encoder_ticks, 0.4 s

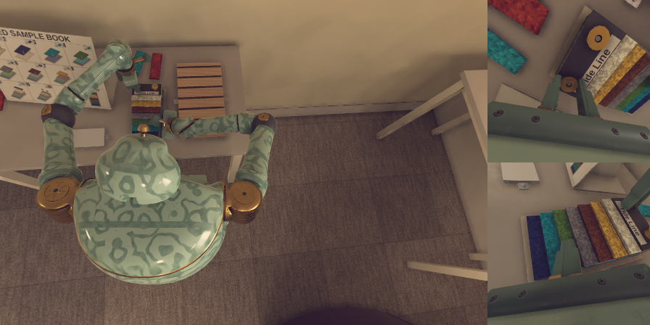R joints 79 21 -103 110 34 -38 -147, 427 108 43, 33 75 -57, 91 -8 41, 0. L joints 77 26 -66 73 110 -122 -168, 575 180 72, 0 -1 -100, -95 -31 0, 26. Torso joints 336. Base. Camera -28 -168 1102, 26 -10 -96, 0 -100 10
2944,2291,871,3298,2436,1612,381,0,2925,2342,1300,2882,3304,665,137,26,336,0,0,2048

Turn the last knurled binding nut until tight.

2944,2290,869,3296,2437,1612,380,0,2926,2339,1300,2881,3305,662,127,60,336,0,0,2048
